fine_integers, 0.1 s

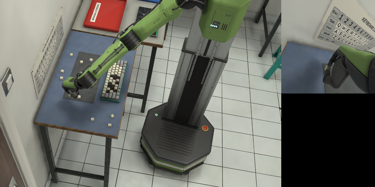R 390 -621 79, 0 0 -100, -38 -92 0, 5, tips 18 32 107, 18 59 108, 7 44 63, -10 42 56. Base. Camera 1375 -138 1517, -61 -8 -79, -26 96 10
39038,-62081,7938,30802,-6109,-49,480,1798,3213,10690,1809,5944,10817,675,4442,6310,-997,4231,5619,0,0,0

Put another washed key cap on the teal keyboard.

38474,-61565,7513,30807,-5000,-91,0,1776,3689,10446,1909,5345,10527,677,4447,6307,-995,4235,5611,6,-1,3
